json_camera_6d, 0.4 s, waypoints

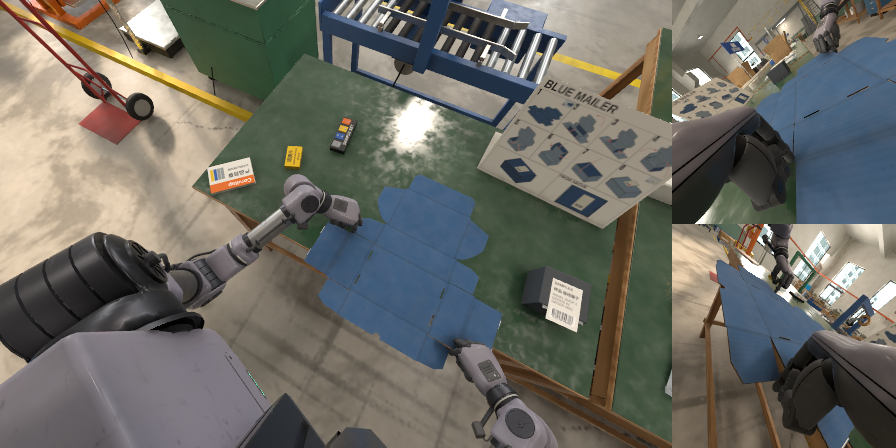R 322 351 711, -7 15 99, -31 -94 13, 0, tips 21 44 81, 20 45 124, 5 43 75, -11 40 66, -27 38 60. L 46 13 814, 23 39 89, -95 -9 28, 0, tips 21 -44 80, 21 -54 127, 5 -43 74, -11 -40 66, -27 -38 60. Base. Camera 1597, 0 -36 -93
{"right": {"position": [0.322, 0.351, 0.711], "rotation": [-0.947, 0.300, -0.114, -0.314, -0.941, 0.125], "gripper": 0.000, "thumb": [0.021, 0.044, 0.081], "index": [0.020, 0.045, 0.124], "middle": [0.005, 0.043, 0.075], "ring": [-0.011, 0.040, 0.066], "little": [-0.027, 0.038, 0.060]}, "left": {"position": [0.046, 0.013, 0.814], "rotation": [-0.193, 0.915, -0.355, -0.955, -0.092, 0.282], "gripper": 0.000, "thumb": [0.021, -0.044, 0.080], "index": [0.021, -0.054, 0.127], "middle": [0.005, -0.043, 0.074], "ring": [-0.011, -0.040, 0.066], "little": [-0.027, -0.038, 0.060]}, "base": [0.000, 0.000, 0.000]}

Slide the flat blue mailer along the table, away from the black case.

{"right": {"position": [0.325, 0.350, 0.685], "rotation": [-0.947, 0.300, -0.116, -0.313, -0.941, 0.125], "gripper": 0.000, "thumb": [0.021, 0.044, 0.081], "index": [0.021, 0.051, 0.126], "middle": [0.005, 0.044, 0.075], "ring": [-0.011, 0.040, 0.066], "little": [-0.027, 0.038, 0.060]}, "left": {"position": [0.049, -0.002, 0.808], "rotation": [-0.194, 0.914, -0.357, -0.955, -0.093, 0.280], "gripper": 0.000, "thumb": [0.022, -0.044, 0.081], "index": [0.021, -0.051, 0.126], "middle": [0.005, -0.043, 0.074], "ring": [-0.011, -0.040, 0.066], "little": [-0.027, -0.038, 0.060]}, "base": [0.000, 0.000, 0.000]}
